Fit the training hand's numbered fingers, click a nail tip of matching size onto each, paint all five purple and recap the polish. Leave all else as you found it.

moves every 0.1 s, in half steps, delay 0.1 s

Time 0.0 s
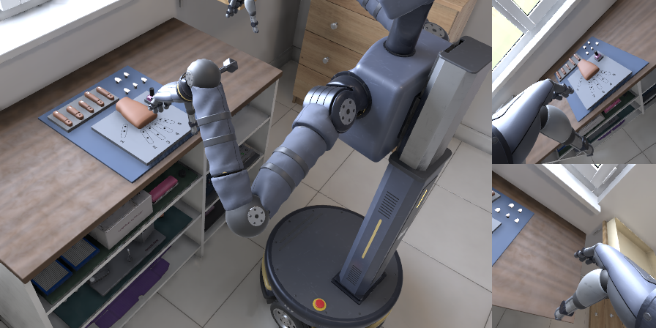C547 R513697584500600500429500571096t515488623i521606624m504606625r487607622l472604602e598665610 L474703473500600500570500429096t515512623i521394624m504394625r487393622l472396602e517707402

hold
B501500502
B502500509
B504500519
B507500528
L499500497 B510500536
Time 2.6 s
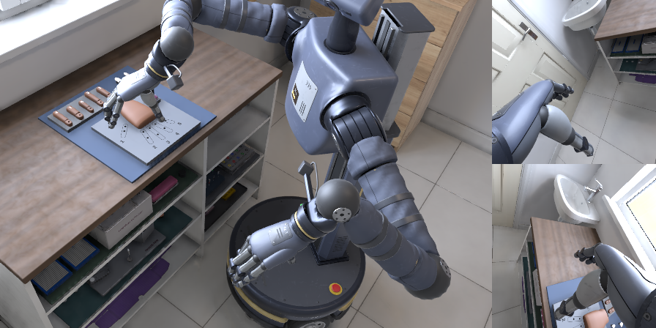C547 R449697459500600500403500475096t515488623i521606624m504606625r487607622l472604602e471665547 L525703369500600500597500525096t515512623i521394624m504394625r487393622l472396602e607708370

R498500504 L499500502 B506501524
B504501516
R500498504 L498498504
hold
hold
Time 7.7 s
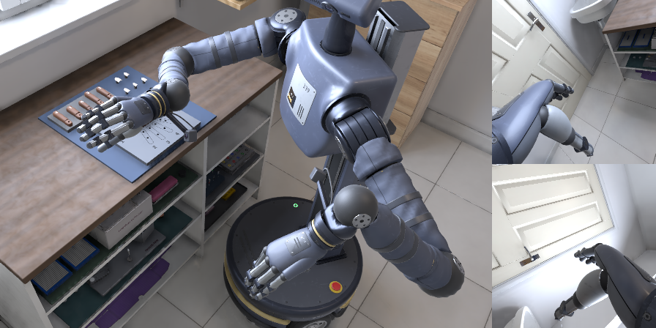C547 R436677420422540452499423437096t515488623i521606624m504606625r487607622l472604602e468705534 L531703365500600500595500531096t515512623i521394624m504394625r487393622l472396602e614707371

R454464569521542492500
R462468577523540489500
R461496588524536476500
R460538594523528460500
R466570592519516451500e498520537
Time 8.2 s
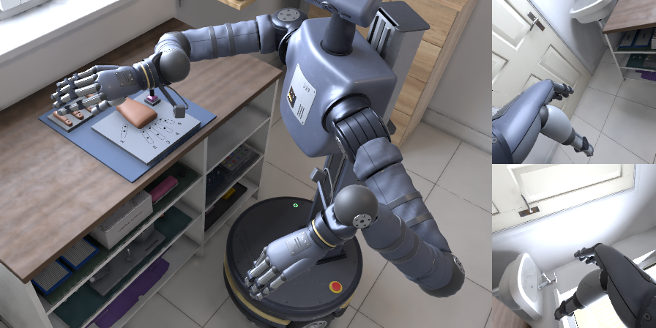C547 R424673442420560492462441429096t515488623i521606624m504606625r487607622l472604602e465694535 L531703365500600500595500531096t515512623i521394624m504394625r487393622l472396602e614707371

R477582582513506449500e502536538
R488584572510500451500e505542542
R497578563506498454500e506538538
R505572555503496457500e509538537
R509564551501494461500e510536536
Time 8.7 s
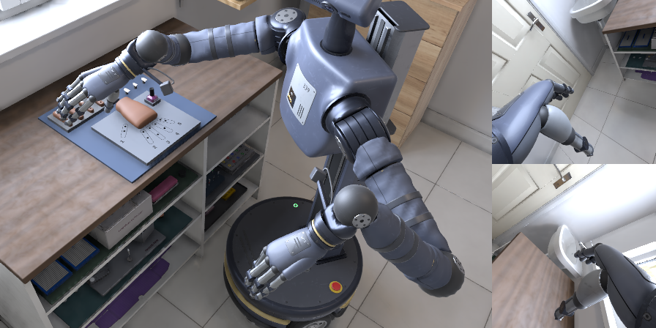C547 R422696463455589502440471426096t515488623i521606624m504606625r487607622l472604602e465702546 L531703365500600500595500531096t515512623i521394624m504394625r487393622l472396602e614707371

R513556548499494464500e511532534
R513546544499494469500e511526529
R514538540499494473500e510524525
R515532534499494478500
R513526528499496479500
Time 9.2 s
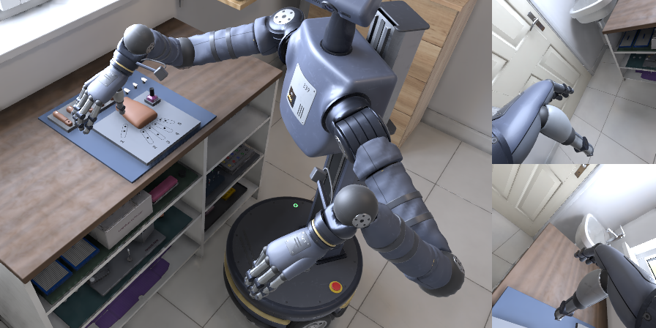C547 R427710475484599499438489422096t515488623i521606624m504606625r487607622l472604602e468711555 L531703365500600500595500531096t515512623i521394624m504394625r487393622l472396602e614707371

R510520525497496483500
R510514520498496486500
R508510515500496491500
R506508510501498494500
R504504506
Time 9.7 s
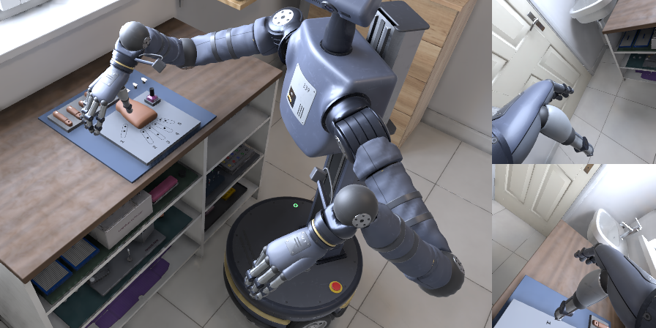C547 R430715480497600497440496420096t515488623i521606624m504606625r487607622l472604602e470714560 L531703365500600500595500531096t515512623i521394624m504394625r487393622l472396602e614707371

hold
R500500500
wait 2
R500500500498500499500
Rr500498500
R500500500500500500500i501500500m501500500r500475500l501490505
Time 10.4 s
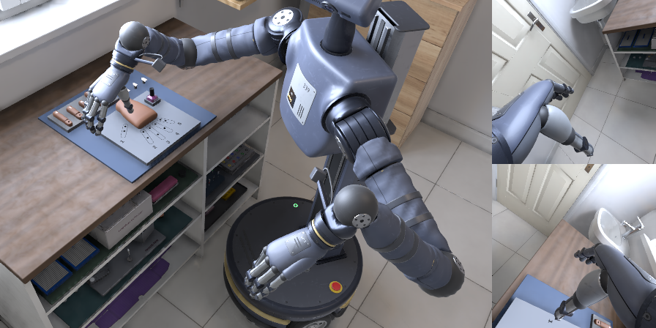C547 R430715481498600497440496420096t515488623i521606624m504606625r487607622l472604602e471715561 L531703365500600500595500531096t515512623i521394624m504394625r487393622l472396602e614707371

Ri502500500m502500500r501445484l504460505
Ri502500500r502442458l507438483
Rr502465448l506450456
Rr501489464l503478457
Rl500499478
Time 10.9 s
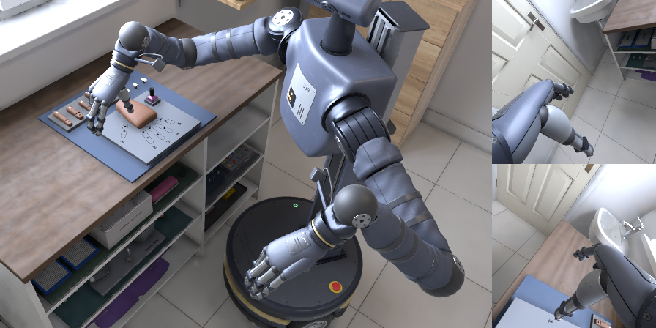C547 R430715481498600497440496420096t515488623i523606624m506606625r489540574l479537575e471715561 L531703365500600500595500531096t515512623i521394624m504394625r487393622l472396602e614707371

Rr501500496l500501494
R498500504t500505501i500492501m500495500l500501496
R491506515t500512501i500485501m500488500r500500499
R480512533t500513501i501486500m500488500
R465522556497500501500t500513500i501489500m500488500
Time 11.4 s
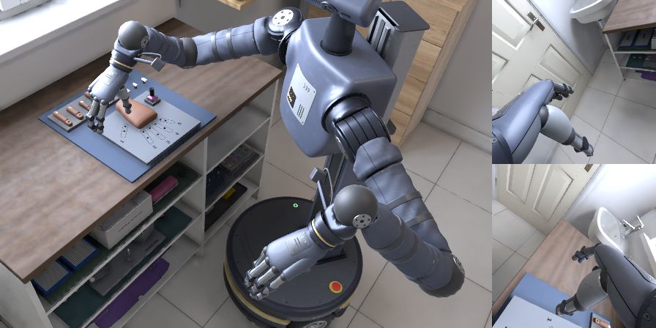C547 R429716483498600497441497420084t515497624i523593626m506598625r490540566l478539560e471715562 L531703365500600500595500531096t515512623i521394624m504394625r487393622l472396602e614707371

R451530576t500512500i500488500m500488500
R445534585496500503500t500513500i500487500m500488500
R444534586t500512500i500488500m500488500
R446534587497500501500t500511500i500488500m500488500
R446534587496500503500t500510500i500489500m500488500
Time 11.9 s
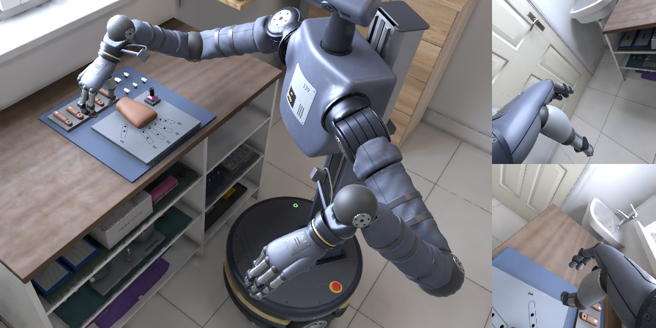C547 R415725504496600495441494420045t515516624i524574625m506579625r490540566l478539560e476718575 L531703365500600500595500531096t515512623i521394624m504394625r487393622l472396602e614707371

R444534586t500509500i500495500m501488500
R446536583499500502500t500508500i500496500m501495500
R451538576497500501500t500503500m500496500
R457540568t500499500i500499500m500499500
R464542558499502502500t500507498i499496499m500495498r500500499l501500499
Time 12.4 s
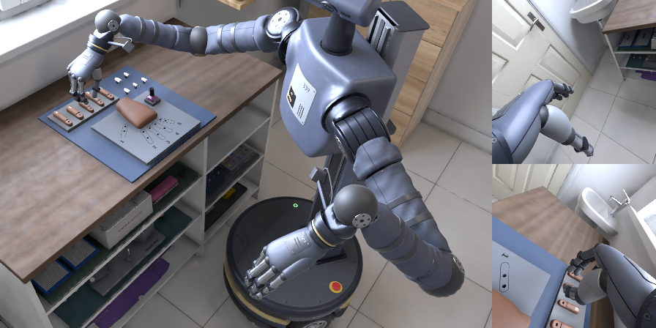C547 R401735526495600492441491420024t515527625i524565625m506566626r490540566l478539560e480718584 L531703365500600500595500531096t515512623i521394624m504394625r487393622l472396602e614707371

R469542547t500501500i500499500m500499500r500501500l501500500
R477538535499500502500t500506499i500497499m500497499r500500499l500500499
R484528524t500499501i500502501m500501501r500500501l500500501
R494514513i500502500l500499500
Rl501500500
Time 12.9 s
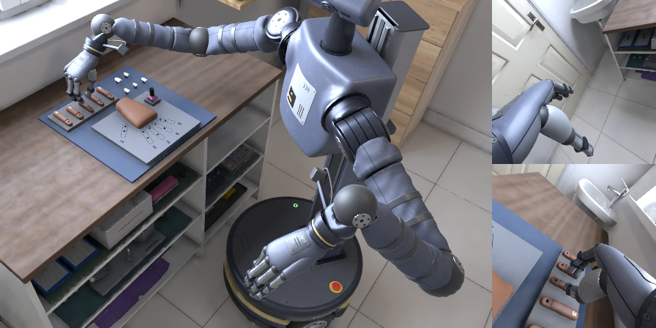C547 R394744537494599491441489420018t515530624i524564625m507563625r490540566l479539560e481719585 L531703365500600500595500531096t515512623i521394624m504394625r487393622l472396602e614707371

R500498500m500501500
hold
R500504500
R500520500
R500534500
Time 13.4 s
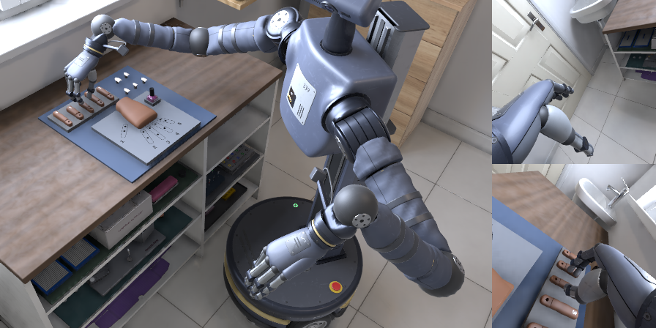C547 R394745537494599491441489420021t515529625i524565625m507565625r490540566l479539560e482719585 L531703365500600500595500531096t515512623i521394624m504394625r487393622l472396602e614707371

R501536498
R500530500
R502516501
hold
R500502500
